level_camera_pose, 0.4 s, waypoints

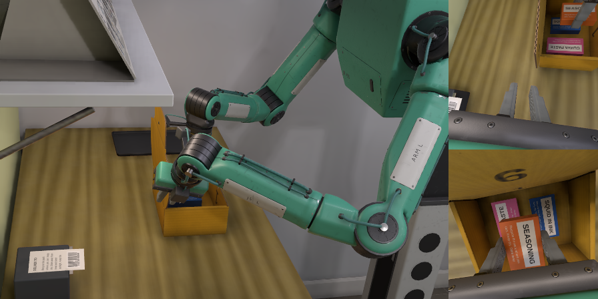R -23 746 1410, -8 100 -2, -21 0 98, 54. L -69 678 1169, -32 78 53, 95 24 21, 20. Base. Camera 862, 4 42 91, 100 -9 0
R494687603492600498479500598054 L483670542468578553595524521020 B500500500

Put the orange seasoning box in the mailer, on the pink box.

R494687594492600498478500597053
